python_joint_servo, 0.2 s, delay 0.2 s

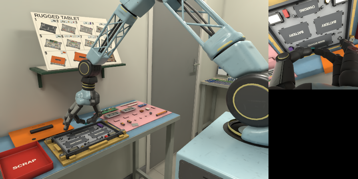R joints 6 41 19 103 -11 33 -50, 743 120 68, 8 12 -99, 39 91 14, 5, tips 0 -16 158, 30 94 176, 0 12 160, -30 94 177. Torso joints 478. Base. Camera -9 570 461, 66 -71 -25, -73 -68 0
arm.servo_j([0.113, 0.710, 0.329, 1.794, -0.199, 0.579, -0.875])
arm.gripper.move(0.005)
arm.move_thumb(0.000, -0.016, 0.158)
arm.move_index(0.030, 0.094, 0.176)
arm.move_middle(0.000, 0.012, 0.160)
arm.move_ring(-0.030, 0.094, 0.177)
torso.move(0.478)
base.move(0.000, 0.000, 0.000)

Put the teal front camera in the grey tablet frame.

arm.servo_j([0.056, 0.785, 0.412, 1.686, -0.248, 0.625, -0.995])
arm.gripper.move(0.000)
arm.move_thumb(0.000, -0.011, 0.155)
arm.move_middle(0.000, 0.005, 0.155)
